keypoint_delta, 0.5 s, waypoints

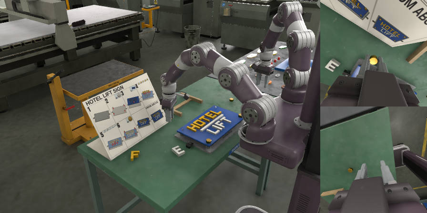R 566 735 1521, 1 100 0, 67 -1 -74, 41. L 17 794 1279, -1 100 0, 36 0 93, 24. Base. Camera 871, -2 49 87, 100 4 0

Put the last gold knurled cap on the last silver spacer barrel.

R422525528478499446516500557 L524486475474500474529499522
